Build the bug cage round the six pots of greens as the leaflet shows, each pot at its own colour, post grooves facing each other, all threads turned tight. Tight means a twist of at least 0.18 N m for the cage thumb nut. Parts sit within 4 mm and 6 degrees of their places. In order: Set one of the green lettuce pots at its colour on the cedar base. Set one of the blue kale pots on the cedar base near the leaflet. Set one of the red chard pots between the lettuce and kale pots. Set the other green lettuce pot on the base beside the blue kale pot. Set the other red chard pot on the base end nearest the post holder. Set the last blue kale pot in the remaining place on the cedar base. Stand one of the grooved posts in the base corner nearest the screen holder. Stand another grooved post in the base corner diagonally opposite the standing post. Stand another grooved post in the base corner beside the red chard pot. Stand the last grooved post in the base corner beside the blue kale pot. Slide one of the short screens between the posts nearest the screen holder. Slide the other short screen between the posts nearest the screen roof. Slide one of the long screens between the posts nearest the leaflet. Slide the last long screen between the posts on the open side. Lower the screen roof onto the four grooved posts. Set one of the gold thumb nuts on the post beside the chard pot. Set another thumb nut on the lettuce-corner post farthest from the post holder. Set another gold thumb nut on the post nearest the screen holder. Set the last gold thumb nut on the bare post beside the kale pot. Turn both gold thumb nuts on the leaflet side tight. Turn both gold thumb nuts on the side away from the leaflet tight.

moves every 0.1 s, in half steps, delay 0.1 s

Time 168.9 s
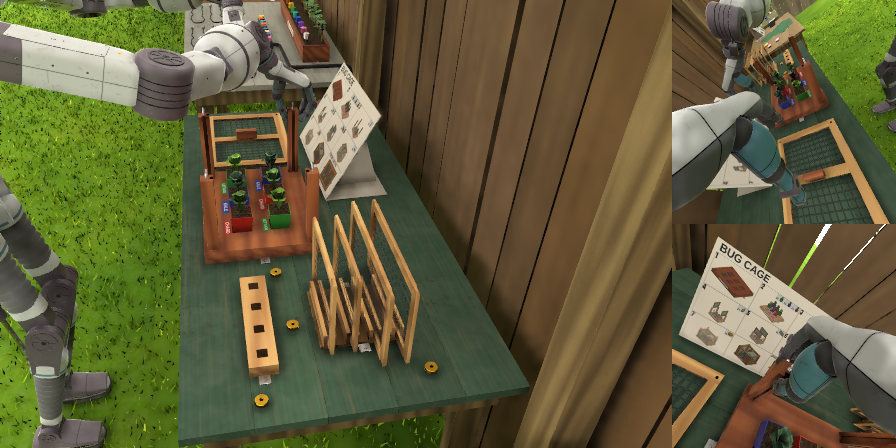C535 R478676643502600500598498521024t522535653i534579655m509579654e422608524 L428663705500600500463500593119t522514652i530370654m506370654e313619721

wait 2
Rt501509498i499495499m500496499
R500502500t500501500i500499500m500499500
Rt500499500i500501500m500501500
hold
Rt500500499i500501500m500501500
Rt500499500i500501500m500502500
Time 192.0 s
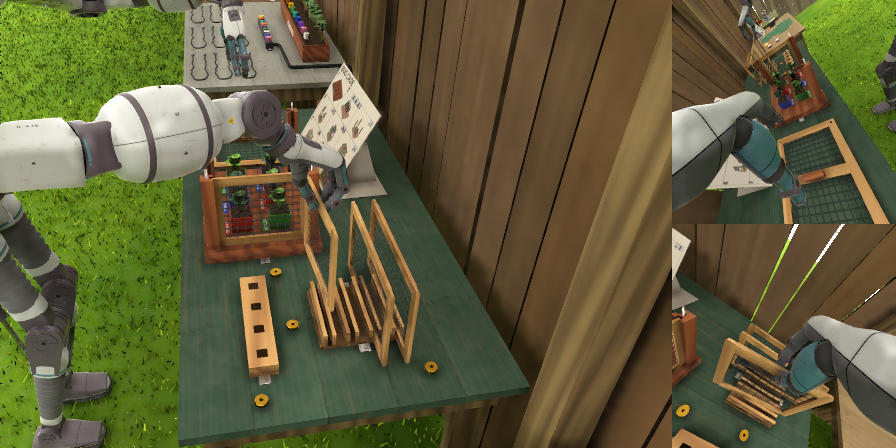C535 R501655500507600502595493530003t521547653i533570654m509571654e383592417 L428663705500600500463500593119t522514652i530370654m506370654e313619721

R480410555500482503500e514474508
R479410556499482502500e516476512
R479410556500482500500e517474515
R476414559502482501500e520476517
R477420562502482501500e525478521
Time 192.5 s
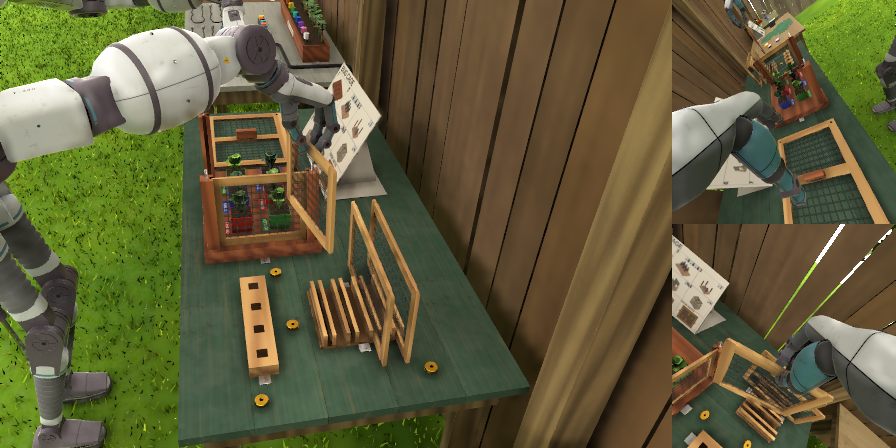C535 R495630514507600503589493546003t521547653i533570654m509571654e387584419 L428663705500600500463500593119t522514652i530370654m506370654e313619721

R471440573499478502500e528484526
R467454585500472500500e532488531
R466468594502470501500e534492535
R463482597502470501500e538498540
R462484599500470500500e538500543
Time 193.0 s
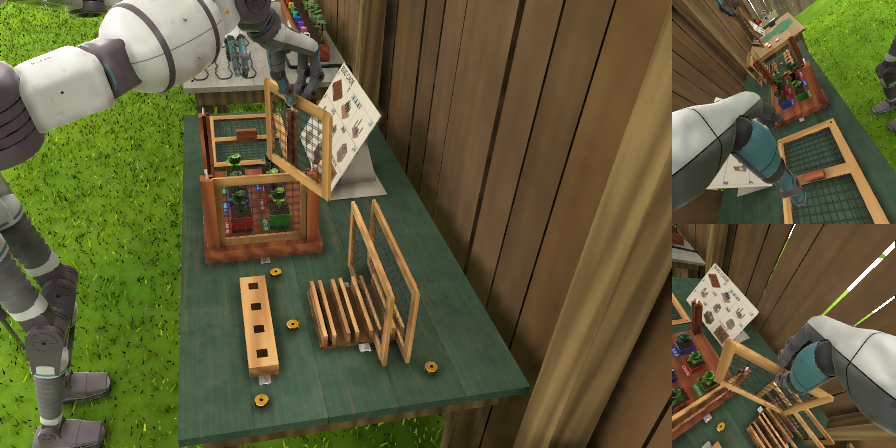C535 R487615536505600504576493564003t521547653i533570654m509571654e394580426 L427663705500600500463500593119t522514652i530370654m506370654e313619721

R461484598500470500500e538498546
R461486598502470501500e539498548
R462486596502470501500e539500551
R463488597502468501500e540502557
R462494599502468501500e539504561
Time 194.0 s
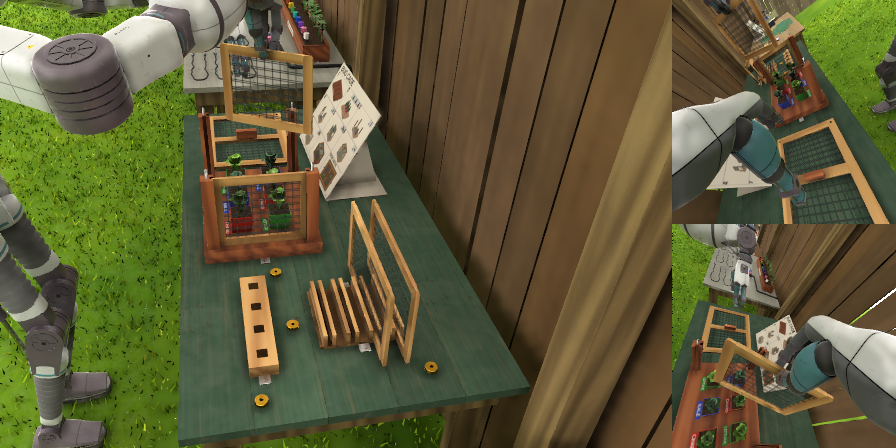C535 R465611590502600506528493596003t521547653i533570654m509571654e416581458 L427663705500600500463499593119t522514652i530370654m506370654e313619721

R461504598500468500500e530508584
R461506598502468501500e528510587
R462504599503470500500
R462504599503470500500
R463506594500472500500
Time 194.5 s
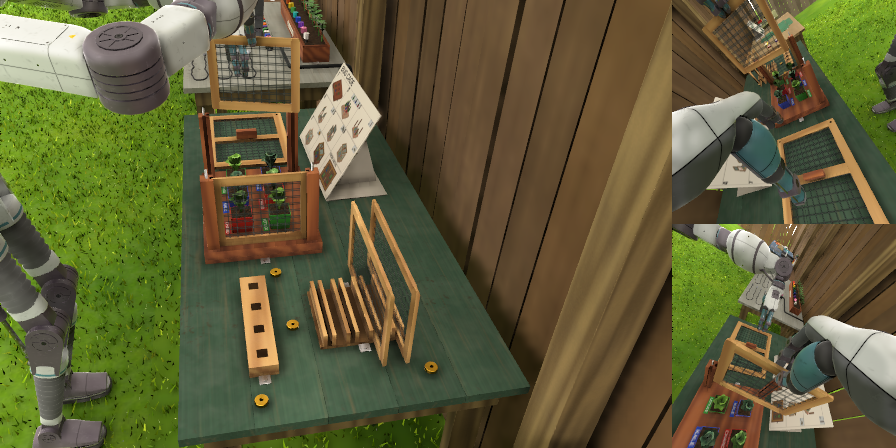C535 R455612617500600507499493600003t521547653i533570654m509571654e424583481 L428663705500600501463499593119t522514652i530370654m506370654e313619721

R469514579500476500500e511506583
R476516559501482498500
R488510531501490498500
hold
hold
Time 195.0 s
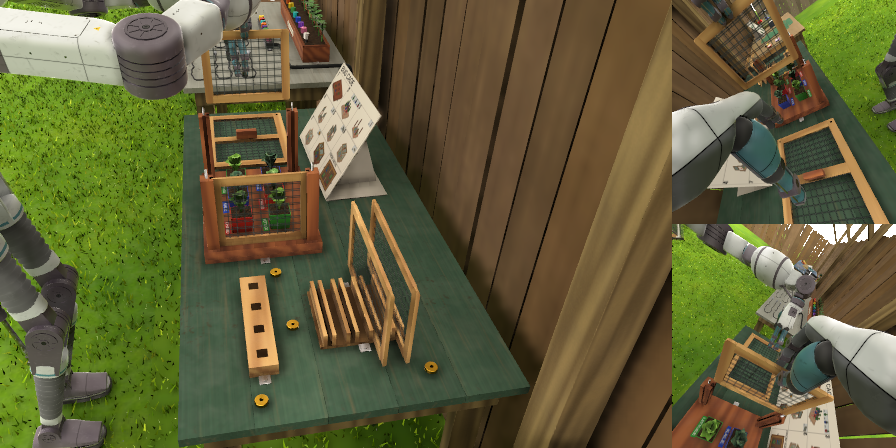C535 R447615635499600506480493598003t521547653i533570654m509571654e427586500 L427663705500600500463500593119t522514652i530370654m506370654e313619721

hold
R500502500
hold
hold
R499502502
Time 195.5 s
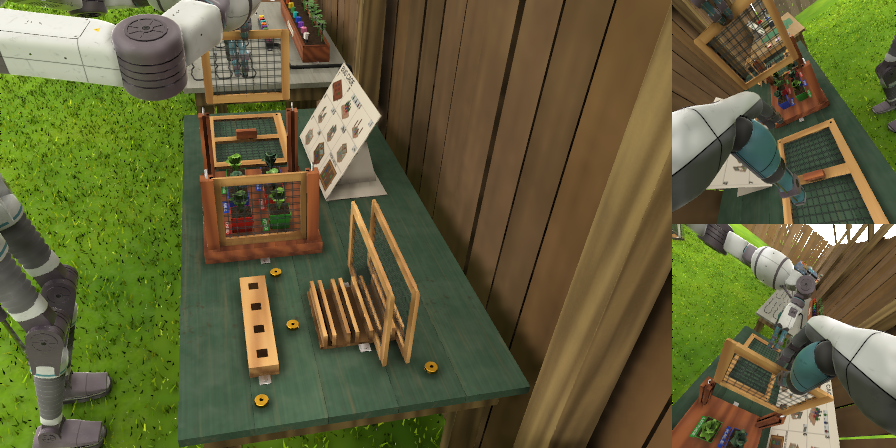C535 R447615635499600507480493598003t521547653i533570654m509571654e427586500 L427663705500600500463500593119t522514652i530370654m506370654e313619721

hold
R500500500
hold
hold
R500512500
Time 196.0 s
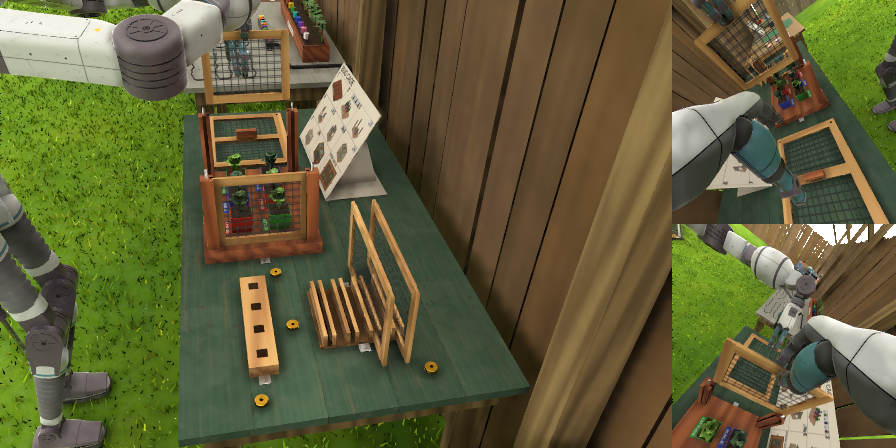C535 R447615635499600507480493598003t521547653i533570654m509571654e427586500 L428663705500600500463500593119t522514652i530370654m506370654e313619721

R498524499t501517494m499491496
R498528499
R498522499500498500500
R499512502
R499504502
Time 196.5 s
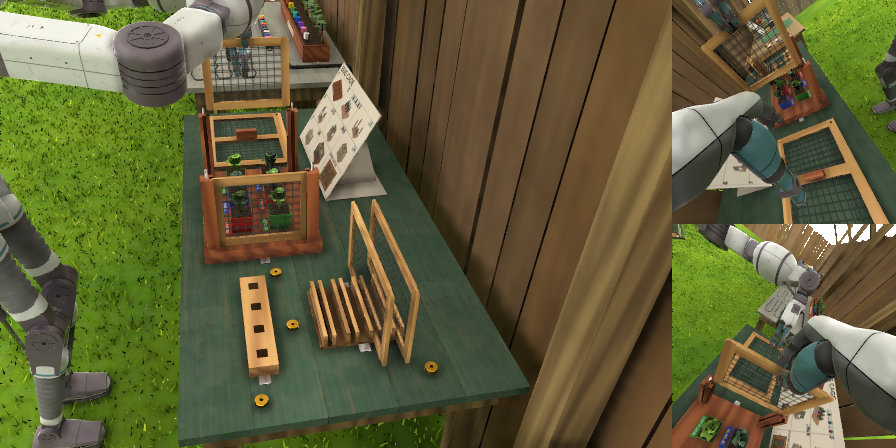C535 R447621635499600507479493598003t521547653i533570654m509570654e426589500 L428663705500600500463500593119t522514652i530370654m506370654e313619721

hold
hold
hold
hold
R501500498
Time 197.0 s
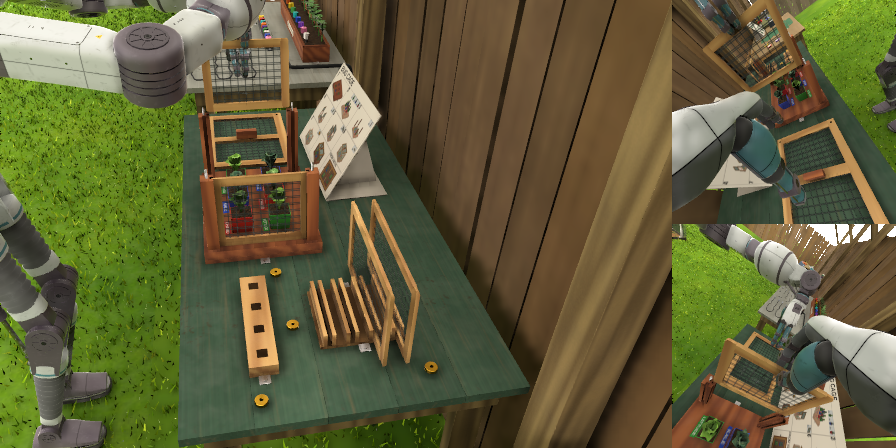C535 R447621635499600507479493597003t521547653i533570654m509570654e426590500 L427663705500600500463500593119t522514652i530370654m506370654e313619721

R500498497
hold
R500498500
hold
hold
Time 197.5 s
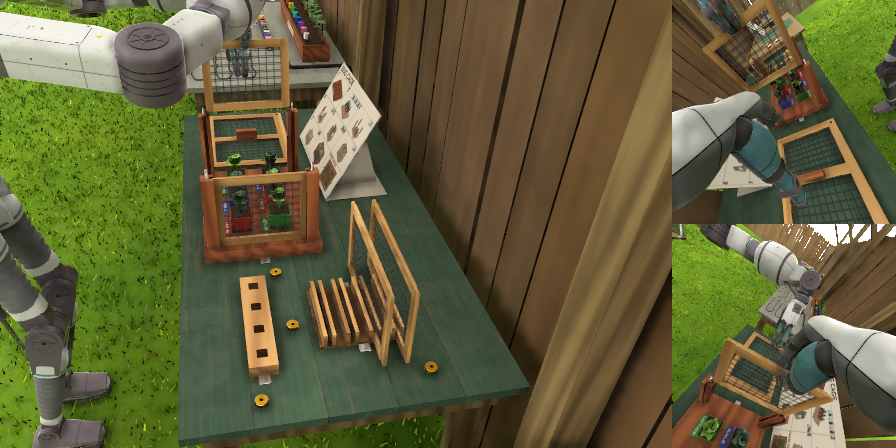C535 R447621635499600507479493597003t521547653i533570654m509570654e426590500 L427663705500600500463500593119t522514652i530370654m506370654e313619721

R500506500
R500514500
R500518500
R500518500
R500518500e500502497
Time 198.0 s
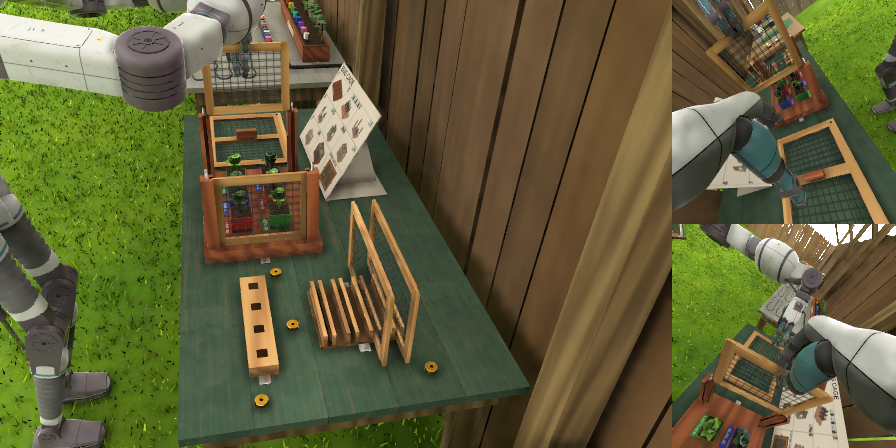C535 R447624635499600507479493597003t521547653i533570654m509570654e426591500 L428663705500600500463500593119t522514652i530370654m506370654e313619721

R500518500
hold
R498504499
hold
hold
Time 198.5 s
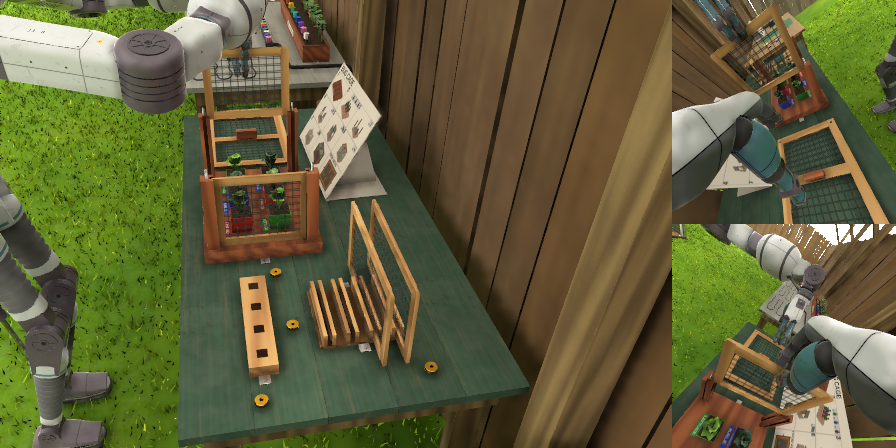C535 R447627635499600507479493597003t521547653i533570654m509570654e426592499 L428663705500600500463500593119t522514652i530370654m506370654e313619721

R502528501
R502558501
R500582500
R502586501e494540498
R502588501500502500500e493538500
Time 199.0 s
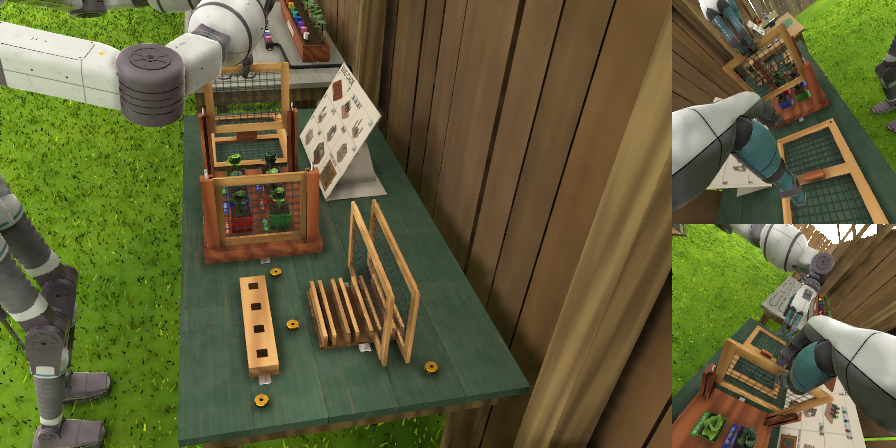C535 R447640635498600507479493597003t521547653i533570654m509570654e425598499 L428663705500600500463500593119t522514652i530370654m506370654e313619721

R500588500e490542500
R497590500500500500500e489546502
R500588500e489544505
R500578500e491538506
R502562501500500500500e492530504
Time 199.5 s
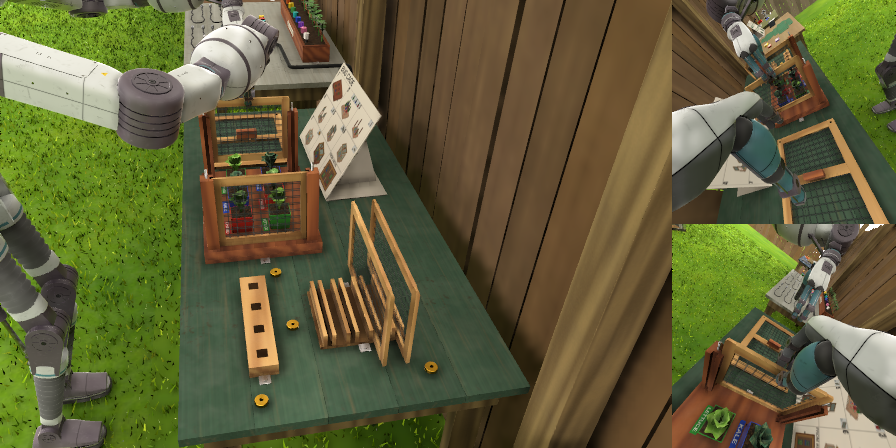C535 R447665635498600506479494598003t521547653i533570654m509570654e422610500 L427663705500600500463500593119t522514652i530370654m506370654e313619721

R500546500
R497536500
R499516502
R500504500
hold
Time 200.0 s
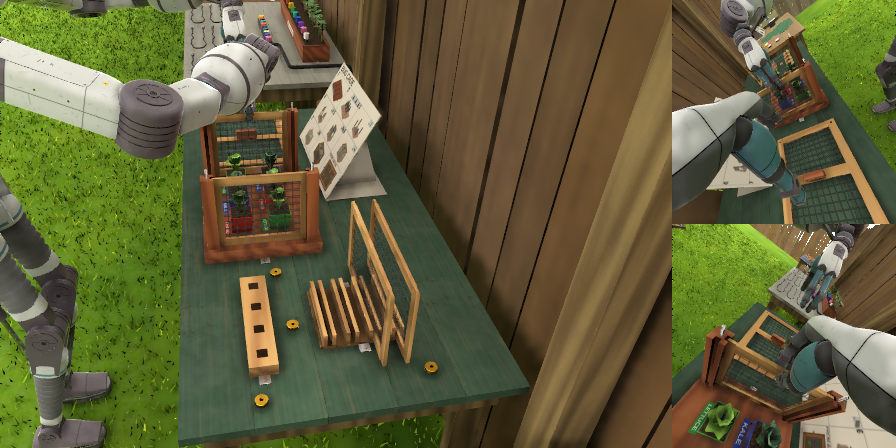C535 R447674636498600506479493597003t521547653i533570654m509570654e421616501 L428663705500600500463500593119t522514652i530370654m506370654e313619721

hold
Rt501508498i499496499m500495498
Rt501500500i500499500m500499500
Rt500499500i500501500m500501500
hold
Rt500500499i500501500m500501500
Ri500502500m500501500
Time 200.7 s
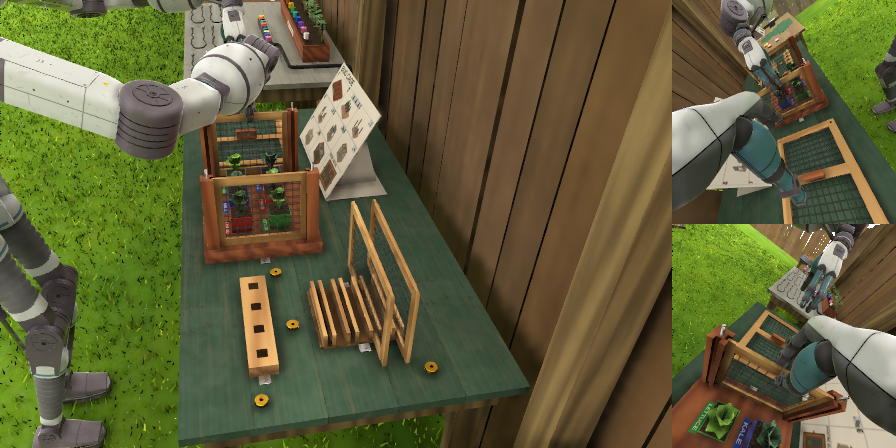C535 R447674635498600506479493597006t521545653i533572654m509572654e421616500 L427663705500600500463500593119t522514652i530370654m506370654e313619721

Rt500495500i500505500m500505500
Rt500493500i500505500m500506500
Rt500495500m500504500
Ri500501500m500501500
hold
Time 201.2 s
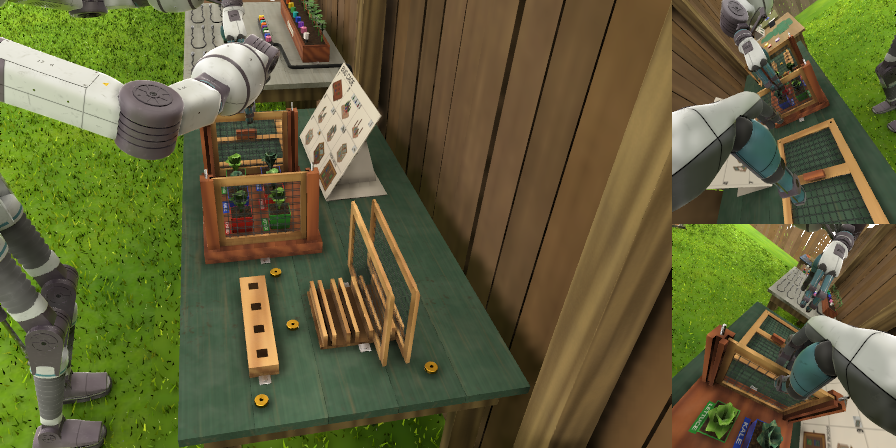C535 R447674635498600506479493597018t521539653i533577655m509577654e421616500 L427663705500600500463500593119t522514652i530370654m506370654e313619721

hold
hold
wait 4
R500496500
R502472497
R507448490t500501500i500499500m500499500
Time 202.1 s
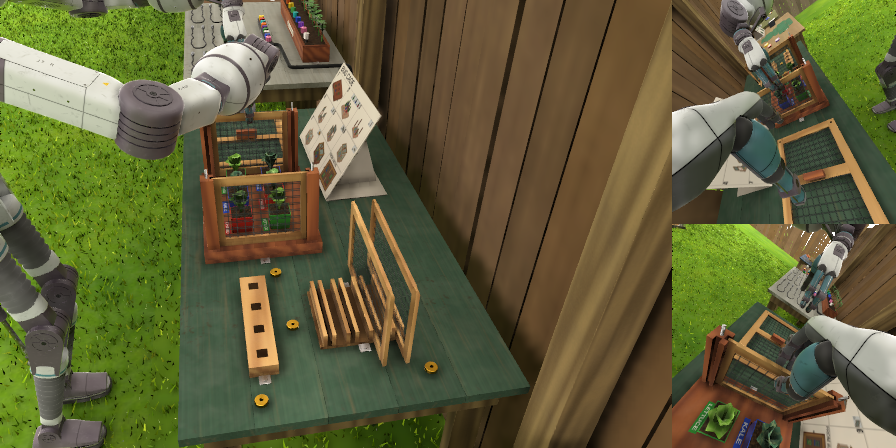C535 R447673635498600506479494598018t521539653i533577655m509577654e421616500 L428663705500600500463500593119t522514652i530370654m506370654e313619721

R522440467t500502500
R538448441t501506499i500497499m500497499e504470458
R554468420t500499500i500499500m500499500e499476447
R560482415t500503499i500498499m500498499e495486446
R562492412t500498501i500501501m500501501e492496450
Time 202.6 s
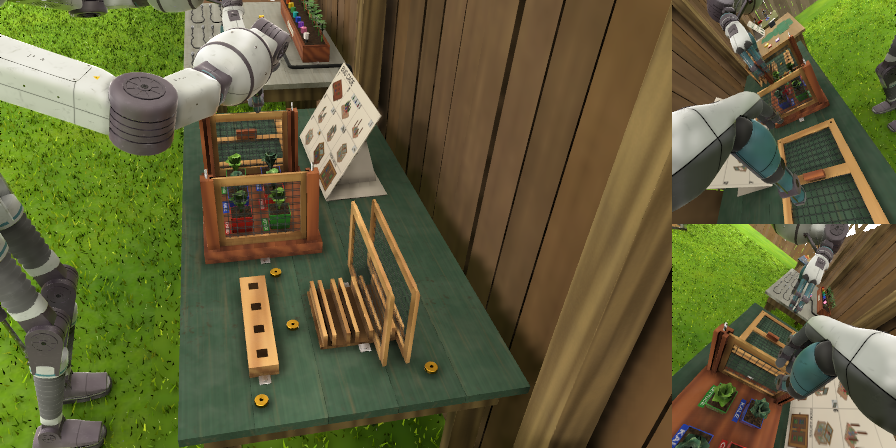C535 R456660622498600506479493598013t521542652i533575654m509575654e422609492 L427663705500600500463500593119t522514652i530370654m506370654e313619721

R561492413e493496452
R561490413t500498501e493492455
R560490415e492490460
R561492413e492490464
R561490413e492490467
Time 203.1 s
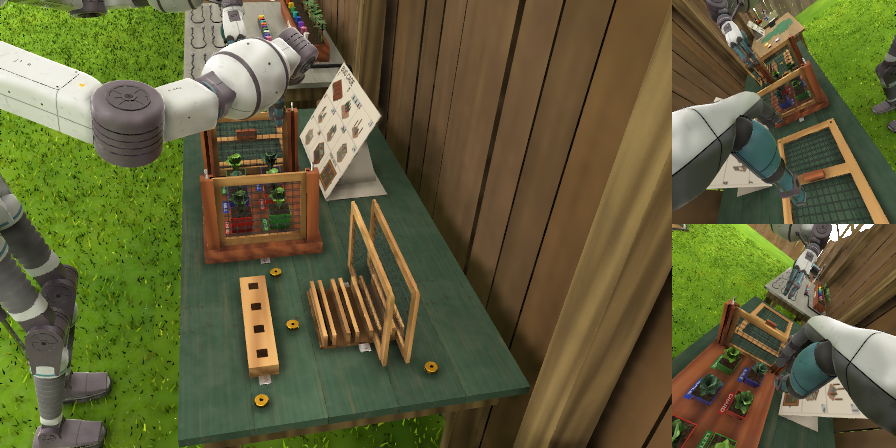C535 R473658598498600506479493597015t521541653i534576655m509576655e419608479 L427663705500600500463500593119t522514652i530370654m506370654e313619721

R561492413e494492471
R561494413e495490474
R560492415498502499500e494488478
R561488413498506499500e494488478
R559494412500518500500e491490468
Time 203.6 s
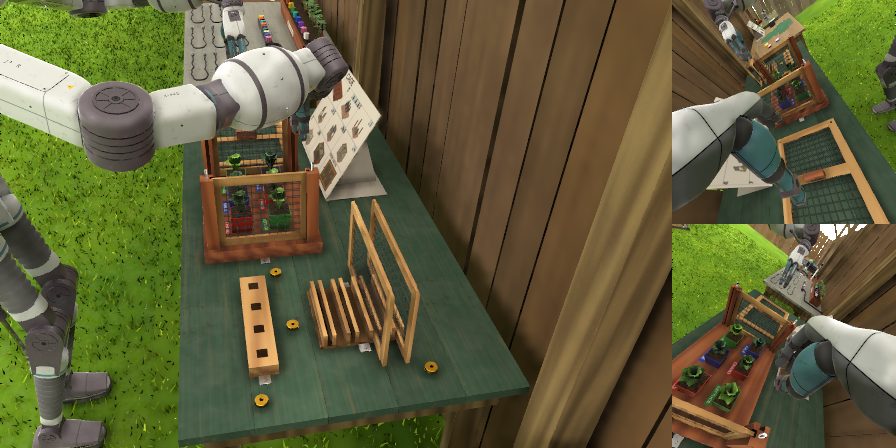C535 R490655574498600506480493598015t521541653i534576655m509576655e418605471 L428663705500600500463500593119t522514652i530370654m506370654e313619721

R557504413499532502500e485494457
R559506412498544499500e479494445
R558510414498552499500e475494439
R557520413498556499500e474498441
R558520414500558497500e475496447
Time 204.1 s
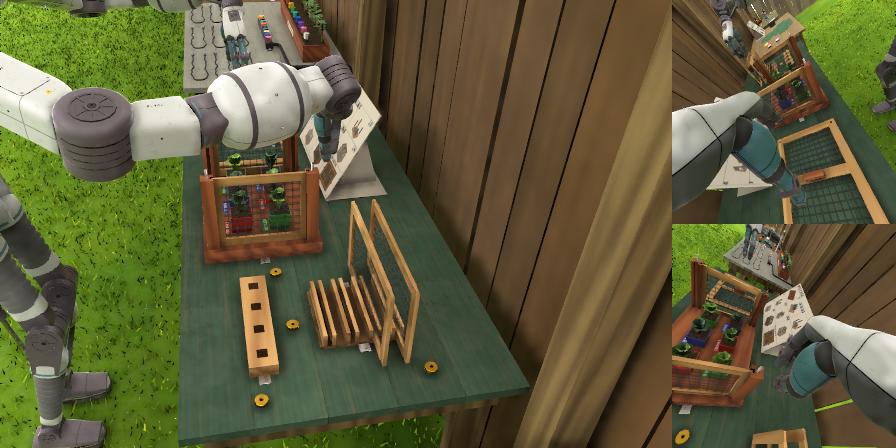C535 R506657550499600506517494598015t521541653i534576655m509576655e413603459 L427663705500600500463500593119t522514652i530370654m506370654e313619721

R560518415501558498500e475494452
R559520417500556500500e480492460
R557526415498556499500e483494465
R559520417500558497500e486490472
R560518415500558497500e488488479
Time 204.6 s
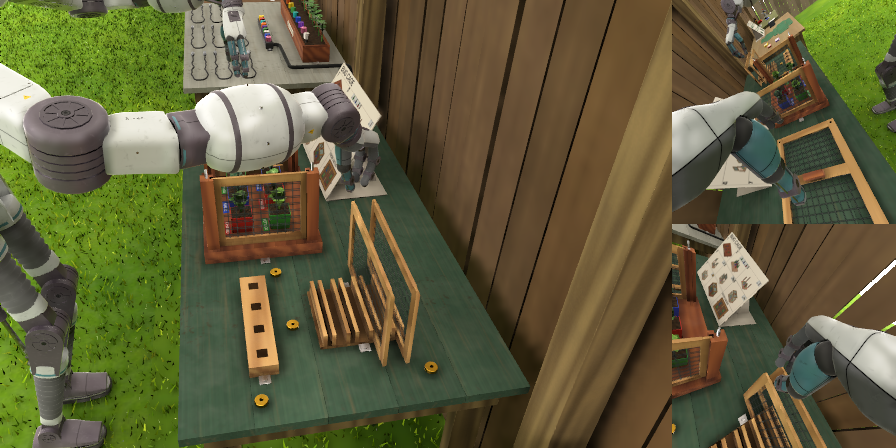C535 R522663527503600505564494576015t521541653i534576655m509576655e408602448 L428663705500600500463500593119t522514652i530370654m506370654e313620721

R559520417500556497500
R557526415498556499500
R558522418498556499500
R551516431498548499500
R538514448498536499500
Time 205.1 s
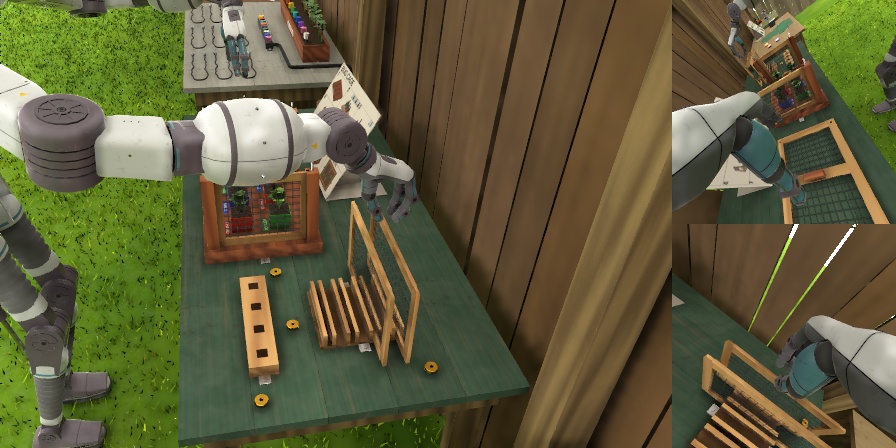C535 R538668504505600503594494534015t521541653i534576655m509576655e407600446 L428663705500600500463500593119t522514652i530370654m506370654e313619721

R520506473498520496500
R506500495498508496500
R500500503
hold
hold
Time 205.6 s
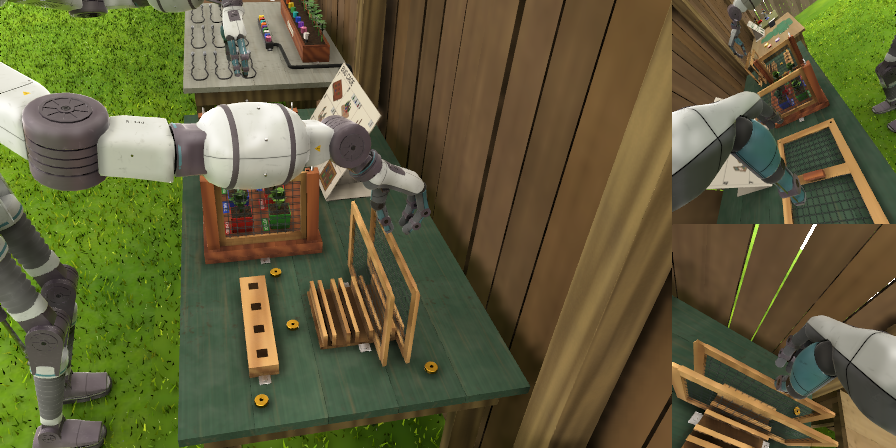C535 R542669498507600502597493522015t521541653i534576655m509576655e408600447 L427663705500600500463500593119t522514652i530370654m506370654e313619721

hold
R500500503
hold
R499500502
hold
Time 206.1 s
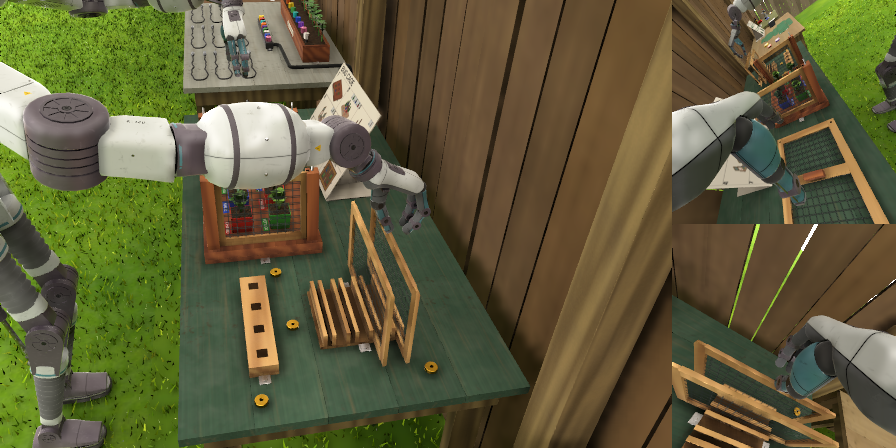C535 R542669499507600502597493522015t521541653i534576655m509576655e408600447 L427663705500600500463500593119t522514652i530370654m506370654e313619721

hold
hold
R498516499e500498503
R497532498499502502500e500506503
R498538496e501514506
R498540499e501516506
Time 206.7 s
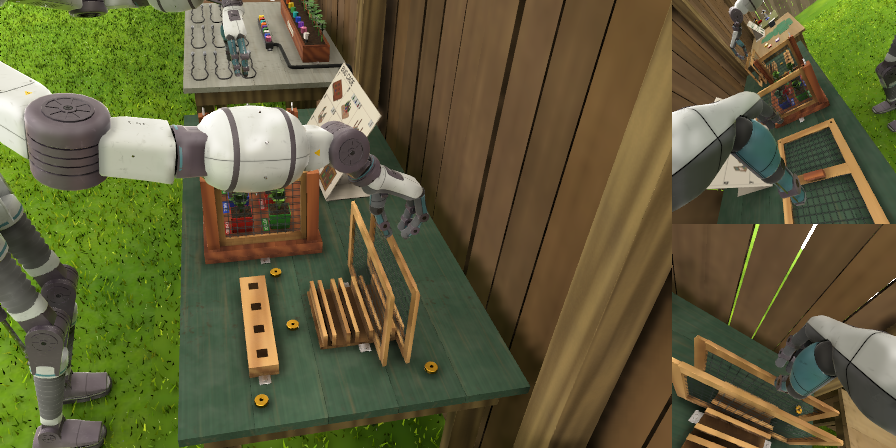C535 R541674498506600501598494521015t521541653i534576655m509576655e408600448 L427663705500600500463500593119t522514652i530370654m506370654e313619721

R501526498
R498526499
R498518499
hold
hold
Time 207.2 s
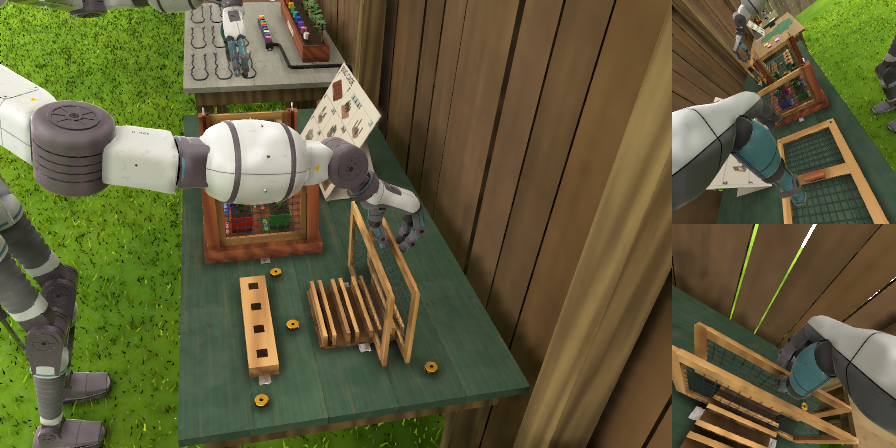C535 R541680498506600501598494521015t521541653i534576655m509576655e408604449 L427663705500600500463500593119t522514652i530370654m506370654e313620721

Rt500502500i500497500m500498500
Rt500505500i500494500m500494500
Rt500505500i500493500
Rt500505500i500493499m500494499
Rt500499500m500494500
